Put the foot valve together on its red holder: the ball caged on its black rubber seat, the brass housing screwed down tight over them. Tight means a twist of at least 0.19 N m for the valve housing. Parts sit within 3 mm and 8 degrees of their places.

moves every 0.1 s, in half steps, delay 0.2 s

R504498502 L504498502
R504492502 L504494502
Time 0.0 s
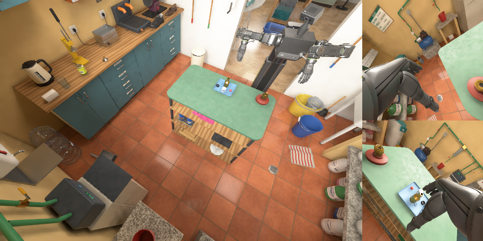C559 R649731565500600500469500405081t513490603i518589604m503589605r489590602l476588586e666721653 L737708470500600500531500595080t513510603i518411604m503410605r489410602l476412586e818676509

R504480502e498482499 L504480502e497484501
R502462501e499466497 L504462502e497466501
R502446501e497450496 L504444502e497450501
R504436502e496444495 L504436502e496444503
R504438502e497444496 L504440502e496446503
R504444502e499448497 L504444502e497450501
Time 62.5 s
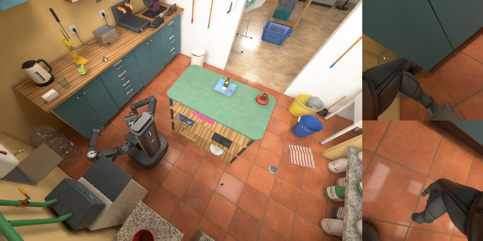C559 R351962538540574446456567559032t513508604i513570605m505536562r492534556l482532550e415888560 L255915455500600499582500443080t513510603i518411604m503410605r489410602l476412586e286862367

R575558483472510476500 L574514587501540498500
R573556482474510477500 L574514587501540498500
R570554483475508478500 L571514583503538499500e490492570
R568552482475508478500 L569514580503538499500
R566552483475508478500 L564512575501536498500
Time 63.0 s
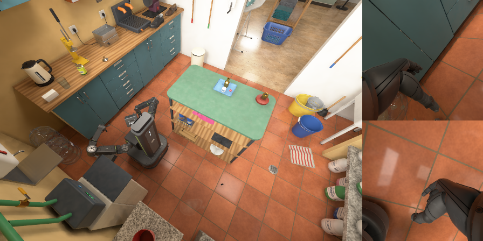C559 R366974534547554430473584547032t513508604i513570605m505536562r492534556l482532550e419893559 L270918473500600499563500422080t513510603i518411604m503410605r489410602l476412586e283860381

R563550484477508479500 L563512574500534500500
R560546485478506482500 L560510570500532500500
R555542486482506483500 L555510563502530501500
R539528491488504489500 L538506543503520499500
L520504522503512499500
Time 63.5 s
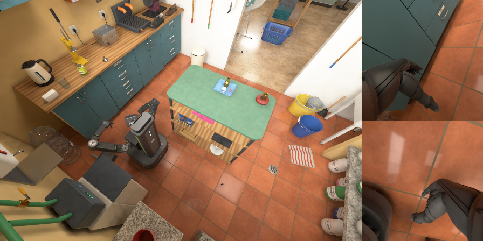C559 R380983531550534420488594533032t513508604i513570605m505536562r492534556l482532550e420898558 L283921489499600499542499409080t513510603i518411604m503410605r489410602l476412586e282860395

hold
hold
hold
R500500500500500500500
hold
L501498498
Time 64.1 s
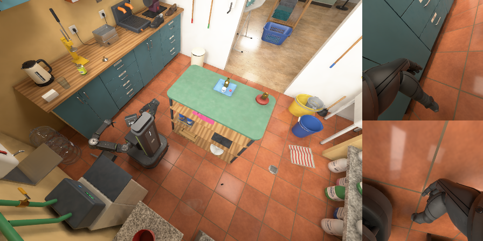C559 R382985530550531419491595530032t513508604i513570605m505536562r492534556l482532550e420899558 L285921492500600500537500407080t513510603i518411604m503410605r489410602l476412586e281861397

L499496497
hold
hold
hold
R482488504507496508500 L497488501500496500500
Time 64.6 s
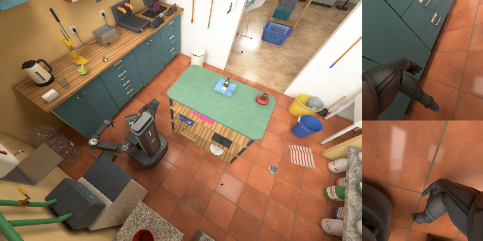C559 R382985530550530419491595530032t513508604i513570605m505536562r492534556l482532550e420899558 L285921491500600500537500407080t513510603i518411604m503410605r489410602l476412586e281861397

R462476512512490516500e494480503 L494476503500494500500
R435462520518486521500 L488466505500492500500
R418452527519486524500 L486464504500490500500
R401444533521486525500 L486462506500490500500
R387436537521484525500 L486460506500490500500
R382430539521484525500 L486458506500490500500e511478506
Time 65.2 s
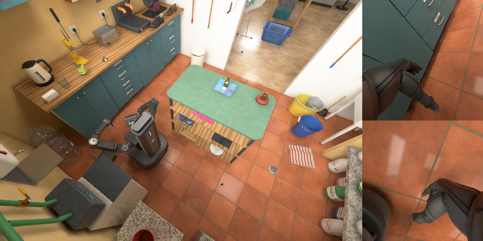C559 R372980534551544426477590538032t513508604i513570605m505536562r492534556l482532550e416895559 L283916492500600500542500409080t513510603i518411604m503410605r489410602l476412586e282858397

R381424536519484524500 L486456506500488500500
R385416534518486526500e442464503 L485454508500488500500
R389408529520486526500e445446498 L485454508500488500500
R397398524520486526500e450440496 L485452508502488501500
R406388518521484525500e456434493 L483450507502488501500
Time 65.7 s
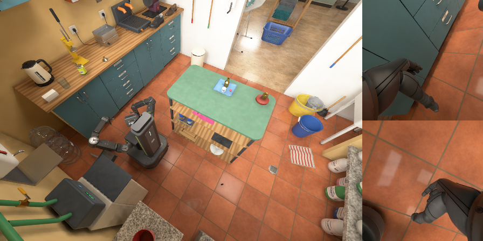C559 R350967541550561438460580545032t513508604i513570605m505536562r492534556l482532550e407891560 L280908494500600499548499412080t513510603i518411604m503410605r489410602l476412586e284855398

R419378511521484525500e469430490 L483450507502488501500
R429372505521484525500e477428488 L483450507500488500500
R436366500520486526500e483424484 L482450508500488500500
R443364497518486526500e489428483 L482450508500486500500
R446362496519486524500e489424478 L482452508500486500500
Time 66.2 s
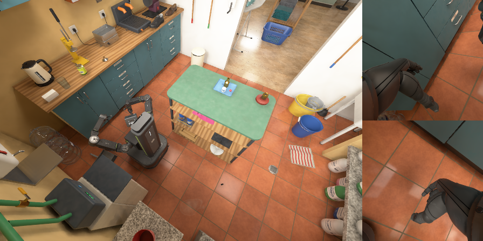C559 R329942545542579455439562550032t513508604i513570605m505536562r492534556l482532550e398874558 L277897496500600500556500417080t513510603i518411604m503410605r489410602l476412586e287850401

R448360495519484524500e491424475 L485450508499488502500
R448360495521484525500e489430474 L485452508499488502500
R448360495521484525500e489430469 L485452508502488501500
R448362495521486525500e488432467 L485454508502488501500
R448362495518486526500e487438466 L483454507502488501500
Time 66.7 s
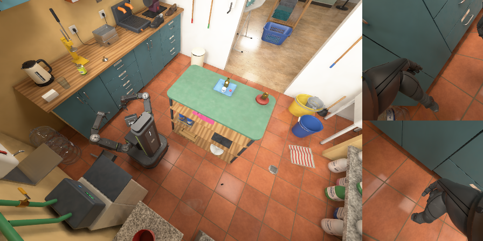C559 R317914545531590471424542550032t513508604i513570605m505536562r492534556l482532550e396859553 L273887497500600499564499423080t513510603i518411604m503410605r489410602l476412586e289847404

R451362494518484526500e483446468 L485456508500488500500
R451366494519484524500e483448464 L485456508500488500500
R457380495521484525500e487448464 L486458506500490500500
R463396494521486525500e494458469 L487460507502490501500
R473418495520486526500e506472480 L486462504502490501500
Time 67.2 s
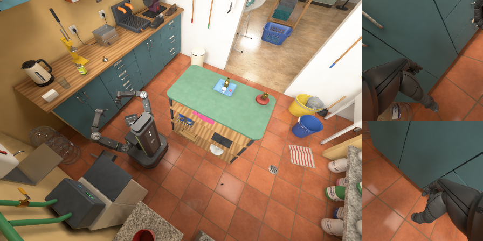C559 R306886545517598486413521545032t513508604i513570605m505536562r492534556l482532550e393846545 L269878499501600500570499429080t513510603i518411604m503410605r489410602l476412586e292844408

R480440496518486526500 L488466505499492502500e517484518
R488464496513490518500 L492476502499494502500
R495482497
hold
R500496500502500501500
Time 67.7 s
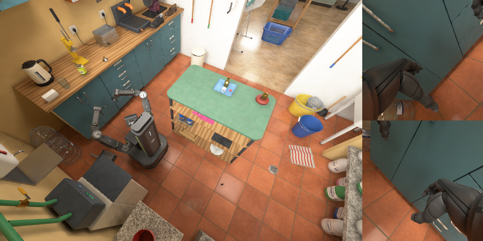C559 R300872544501600499408502538032t513508604i513570605m505536562r492534556l482532550e395842543 L267872500500600499574499433080t513510603i518411604m503410605r489410602l476412586e295841411

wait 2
R501498498 L501498498
R501494498 L501492498
R501486498e499490502 L501486498e500488500
R501476498e499480502 L501476498e499478502
R501468498e499470502 L501468498e499468502
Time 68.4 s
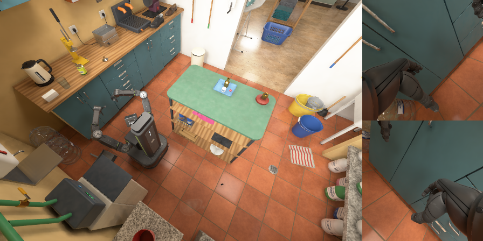C559 R300871544500600500407500538032t513508604i513570605m505536562r492534556l482532550e395842542 L267871500500600500574500433080t513510603i518411604m503410605r489410602l476412586e295841411

R501460498e499462502 L501462498e499462502
R501454498e500454500 L501454498e499456502
R501444498e498448499 L501446498e499450502
R501438498e496444498 L501438498e501446503
R500432500e496444498 L500434500e503444504
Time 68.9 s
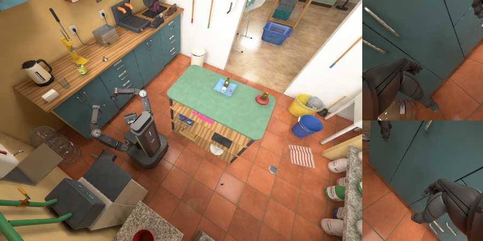C559 R300863544500600500407500538032t513508604i513570605m505536562r492534556l482532550e395834543 L267863500500600500574500433080t513510603i518411604m503410605r489410602l476412586e295832411

R500436500e496444498 L500434500e503444504
R500438500e498446499 L501438498e501446503
R501444498e498446499 L501442498e499448502
R501444498e500448500 L501444498e499448502
R501448498e499448502 L501448498e499448502
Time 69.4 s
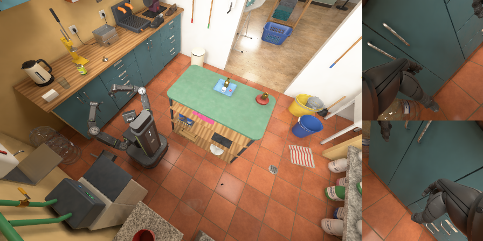C559 R300850545500600500407500538032t513508604i513570605m505536562r492534556l482532550e395822542 L267850500500600500574500433080t513510603i518411604m503410605r489410602l476412586e296820411

R501446498e499448502 L501448498e499448502
R501444498e497446501 L501446498e499448502
R501444498e497446501 L501446498e499448502
R501444498e498446499 L501444498e499448502
R501446498e497448501 L501444498e499448502
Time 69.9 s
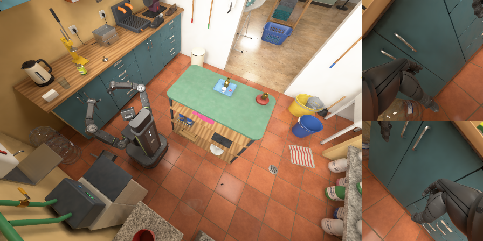C559 R300839544500600500407500538032t513508604i513570605m505536562r492534556l482532550e395811542 L267839500500600500574500433080t513510603i518411604m503410605r489410602l476412586e296809411

R501446498e499448502 L501444498e499448502
R501444498e497446501 L501444498e499446502
R501444498e498446499 L501444498e499446502
R501444498e498446499 L501446498e499448502
R501446498e498448499 L501446498e499450502
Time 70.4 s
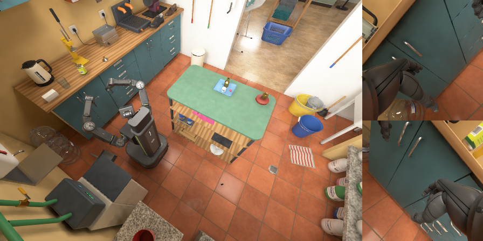C559 R300829544500600500407500538032t513508604i513570605m505536562r492534556l482532550e395802542 L267829500500600500574500433080t513510603i518411604m503410605r489410602l476412586e296800411

R501446498e497448501 L501448498e499450502
R501444498e497448501 L501444498e499448502
R501444498e497446501 L501444498e499446502
R501442498e497444501 L501440498e501446503
R501444498e498446499 L501444498e499446502
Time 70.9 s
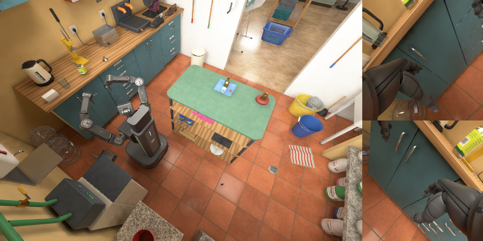C559 R300817544500600500407500538032t513508604i513570605m505536562r492534556l482532550e395788542 L267817500500600500574500433080t513510603i518411604m503410605r489410602l476412586e296787411

R501444498e497446501 L501446498e499448502
R501444498e497446501 L501446498e499448502
R501442498e497446501 L501442498e499448502
R501444498e497446501 L501444498e499448502
R501444498e497446501 L501444498e499448502
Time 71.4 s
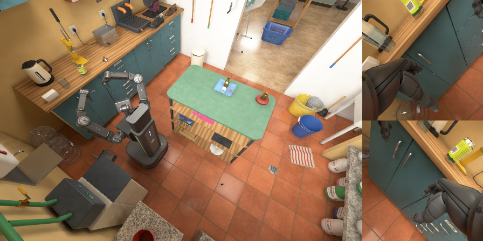C559 R300805544500600500407500538032t513508604i513570605m505536562r492534556l482532550e395777542 L267805500500600500574500433080t513510603i518411604m503410605r489410602l476412586e295775411

R501446498e497446501 L501446498e499446502
R501444498e497446501 L501442498e499446502
R501442498e498444499 L501442498e501446503
R501444498e498446499 L501444498e499448502
R501444498e498446499 L501446498e499448502
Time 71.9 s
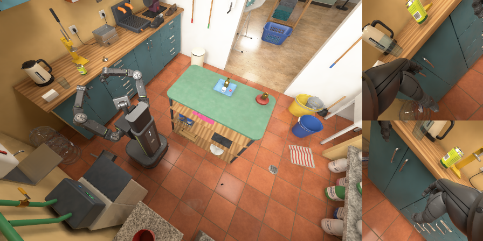C559 R300794544500600500407500538032t513508604i513570605m505536562r492534556l482532550e395765542 L267794500500600500574500433080t513510603i518411604m503410605r489410602l476412586e295764411

R501444498e497448501 L501446498e499448502
R501444498e497448501 L501444498e499448502
R501444498e497448501 L501444498e499448502
R501446498e497446501 L501446498e499448502
R501448498e499446502 L501450498e497448501
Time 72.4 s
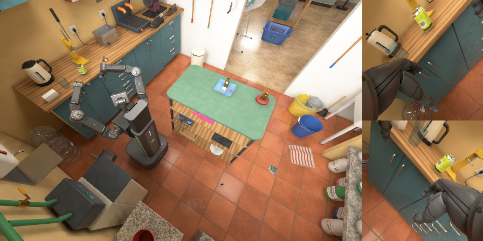C559 R300782545500600500407500538032t513508604i513570605m505536562r492534556l482532550e395754542 L267783500500600500574500433080t513510603i518411604m503410605r489410602l476412586e295752411

R501454498e501448503 L502454496e496448498
R501462498e499456502 L502462496e497456501
R501470498e499468502 L501470498e497468501
R501480498e497480501 L501480498e499482502
L501488498
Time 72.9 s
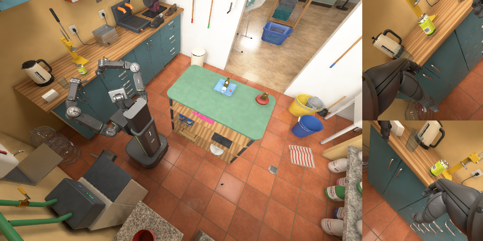C559 R300773545500600500407500538032t513508604i513570605m505536562r492534556l482532550e395744543 L267773500500600500574500433080t513510603i518411604m503410605r489410602l476412586e295742411

R502494496
hold
hold
R501496498
hold
hold
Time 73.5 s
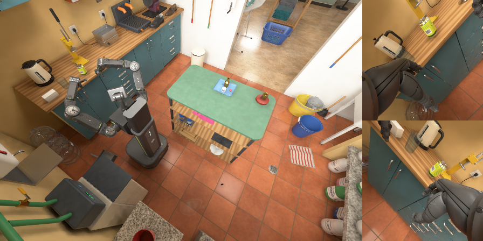C559 R300771545500600500407500538032t513508604i513570605m505536562r492534556l482532550e395743543 L267771500500600500574500433080t513510603i518411604m503410605r489410602l476412586e295741411

B499500499
B498499493
B497498484
B495498474
B492497465
B490496456
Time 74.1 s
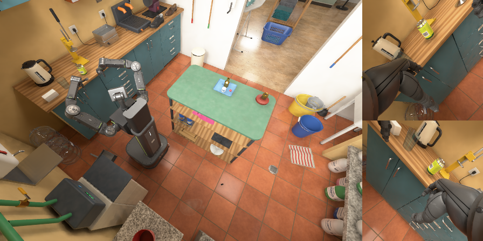C559 R306771548501600500409501542032t513508604i513570605m505536562r492534556l482532550e401742542 L271771506500600500571500430080t513510603i518411604m503410605r489410602l476412586e296741415

B488495448
B487494441
B485494435
B484494430
B483493425
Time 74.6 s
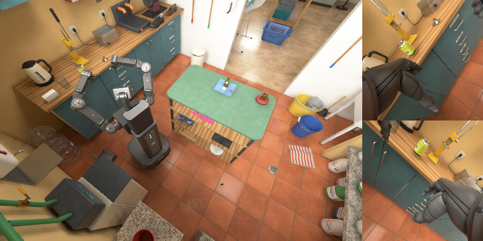C559 R338771562500600500419501559032t513508604i513570605m505536562r492534556l482532550e431742538 L296771527500600500556500417080t513510603i518411604m503410605r489410602l476412586e302741433

B482493421
L501498498 B482493418
B481493417
B481493417
B481493418
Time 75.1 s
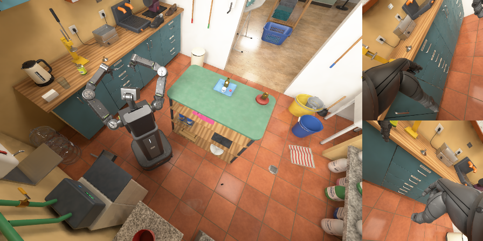C559 R389771571500600500440500580032t513508604i513570605m505536562r492534556l482532550e470743520 L338771550500600500530500405080t513510603i518411604m503410605r489410602l476412586e317741458

B482493419
B483493422
B484493426
B484493431
B486494437
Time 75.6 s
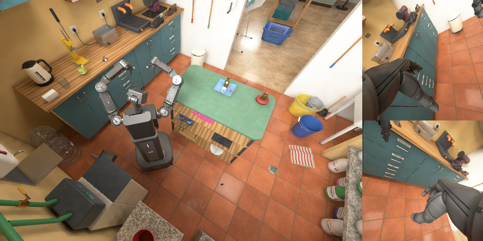C559 R436771565500600500463500593032t513508604i513570605m505536562r492534556l482532550e498743498 L382771558499600500503500400080t513510603i518411604m503410605r489410602l476412586e334741474

B487495444
B489496451
B491496459
B493497468
B495498477
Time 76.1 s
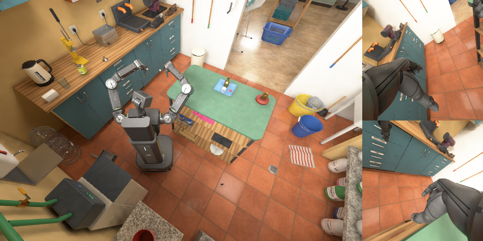C559 R473771550500600500485500599032t513508604i513570605m505536562r492534556l482532550e521743468 L419771556499600500481500402080t513510603i518411604m503410605r489410602l476412586e356741486

B497499486
B499499494
B500498493
B500496486
B499493475
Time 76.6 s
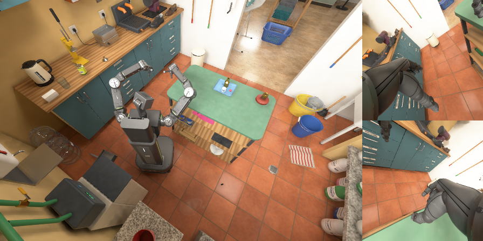C559 R481771546500600500490500599032t513508604i513570605m505536562r492534556l482532550e524743461 L426771555500600500476500403080t513510603i518411604m503410605r489410602l476412586e361741487

B499491466
L502498496500500500500 B499489457
B499486448
B498484440
L502498496 B498483434
